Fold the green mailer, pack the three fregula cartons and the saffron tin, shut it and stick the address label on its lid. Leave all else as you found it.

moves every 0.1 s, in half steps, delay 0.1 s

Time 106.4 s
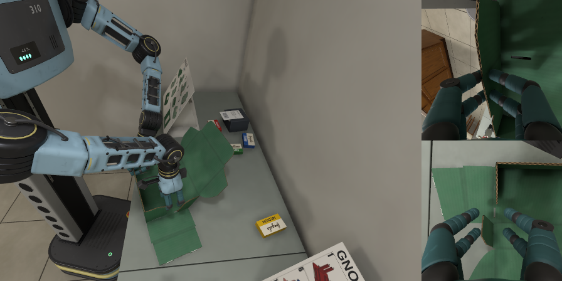C541 R479653350499600499456500590036t518474631i519526631m481526631r481473631e423563312 L437666388470588463586542528000t519503624i519491628m481491627r481504625e439577472

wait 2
L496500499
R498500499 L494498499
hold
Li499528481m499532471r499479488
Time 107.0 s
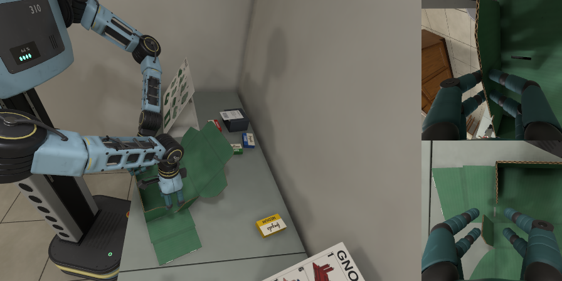C541 R479653350500600499455501589036t518474631i519526631m481526631r481473631e422563312 L437666388470588463586542528000t519503624i519491628m481491627r481503625e439577472

hold
R498498500
hold
R498502499t500497500i500503500m500503500r500497500
R498518492500502500500
R497534486500504500500t500497500i500504500m500503500
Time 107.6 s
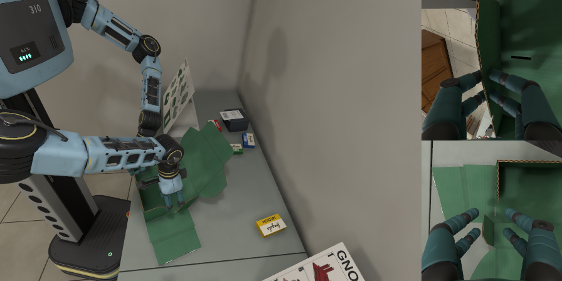C541 R479654349500600499456501590039t518472631i519527631m481528631r481472631e422563312 L437666388470588463586542528000t519503624i519491628m481491627r481504625e439577473

R497546486500506500500
R498552490t500501500i500498500m500498500r500502500
R499554494t500505499i500492498m500492498r500508498
R498550499t500505500i500495500m500496500r500505500 Li499528481m499532470r499479488
